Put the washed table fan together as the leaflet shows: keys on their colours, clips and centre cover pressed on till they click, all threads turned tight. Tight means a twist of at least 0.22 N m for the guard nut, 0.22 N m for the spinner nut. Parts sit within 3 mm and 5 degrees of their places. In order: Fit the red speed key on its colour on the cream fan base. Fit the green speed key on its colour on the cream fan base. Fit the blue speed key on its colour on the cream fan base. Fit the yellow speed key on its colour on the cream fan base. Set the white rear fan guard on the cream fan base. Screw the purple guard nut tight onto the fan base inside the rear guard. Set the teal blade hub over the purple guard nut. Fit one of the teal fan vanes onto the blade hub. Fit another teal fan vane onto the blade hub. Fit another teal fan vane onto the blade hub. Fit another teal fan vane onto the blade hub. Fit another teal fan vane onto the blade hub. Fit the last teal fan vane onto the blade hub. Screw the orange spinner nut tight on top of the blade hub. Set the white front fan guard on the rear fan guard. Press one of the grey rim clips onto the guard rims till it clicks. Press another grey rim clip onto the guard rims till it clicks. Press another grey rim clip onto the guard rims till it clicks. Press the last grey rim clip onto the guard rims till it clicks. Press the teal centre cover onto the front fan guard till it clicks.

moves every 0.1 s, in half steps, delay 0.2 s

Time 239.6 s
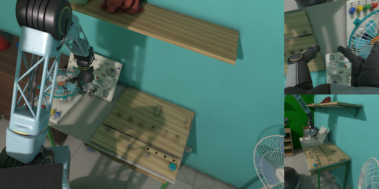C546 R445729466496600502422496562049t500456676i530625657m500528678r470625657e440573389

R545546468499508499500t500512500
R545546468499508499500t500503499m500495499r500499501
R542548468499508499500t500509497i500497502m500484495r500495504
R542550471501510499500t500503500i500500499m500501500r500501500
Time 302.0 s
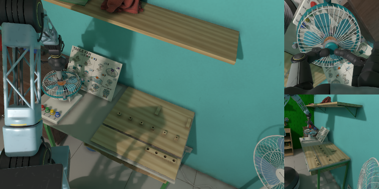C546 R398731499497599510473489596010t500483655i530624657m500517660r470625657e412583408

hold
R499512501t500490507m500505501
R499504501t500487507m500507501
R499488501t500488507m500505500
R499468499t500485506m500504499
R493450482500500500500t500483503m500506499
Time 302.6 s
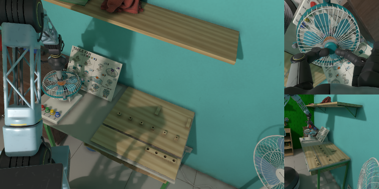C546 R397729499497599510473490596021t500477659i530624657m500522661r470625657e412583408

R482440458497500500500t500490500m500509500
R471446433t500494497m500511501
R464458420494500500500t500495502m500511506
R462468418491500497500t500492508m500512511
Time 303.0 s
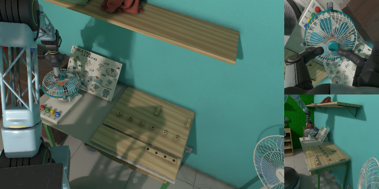C546 R393718490497600509473490596045t500463660i530624657m500532661r470625657e411576398

R466476426490500496500t500493510m500509511
R469480437491500497500
R477482447490500499500
R482486458
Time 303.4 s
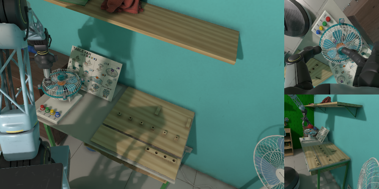C546 R387713477499600505473495596064t500456669i530624657m500543672r470625657e409570387

R485490469493500499500
R490494479
R494496492496500499500t500500499
hold
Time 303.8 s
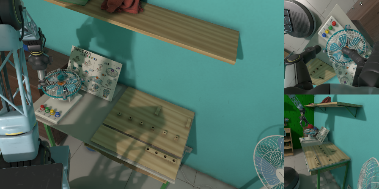C546 R384711470500600501473499596064t500455671i530624657m500543673r470625657e408568383

hold
hold
hold
hold
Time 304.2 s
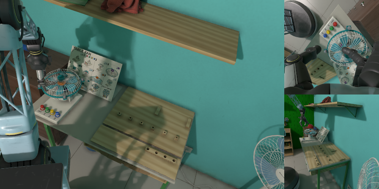C546 R384711469500600499473501596064t500455670i530624657m500543673r470625657e408569383

hold
hold
hold
hold
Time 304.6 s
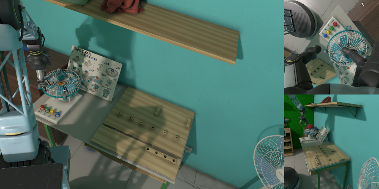C546 R384711469500600499473501596064t500455670i530624657m500543673r470625657e408569383

hold
hold
hold
hold
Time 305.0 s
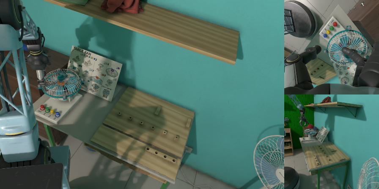C546 R384711469500600499473501596064t500455670i530624657m500543673r470625657e408569383

done
